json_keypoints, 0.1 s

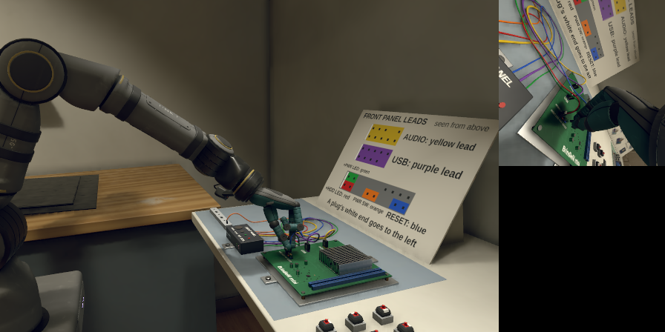R 552 -52 824, 8 -40 -91, 98 -12 14, 0, tips 11 33 105, 14 43 106, 6 37 56. Base. Camera 256 -660 1108, 33 92 -20, 94 -34 -2
{"arm": {"points": [542.8, -3.4, 933.5, 542.5, -50.6, 822.7, 562.2, -53.0, 825.4], "thumb": [10.7, 33.2, 105.5], "index": [13.9, 43.4, 105.6], "middle": [5.5, 37.3, 56.0]}, "base": [0.0, 0.0, 0.000]}

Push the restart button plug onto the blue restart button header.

{"arm": {"points": [542.9, -4.6, 929.4, 543.0, -51.4, 818.4, 562.6, -53.7, 821.2], "thumb": [12.5, 41.4, 103.3], "index": [15.0, 35.0, 103.2], "middle": [5.6, 37.3, 56.1]}}
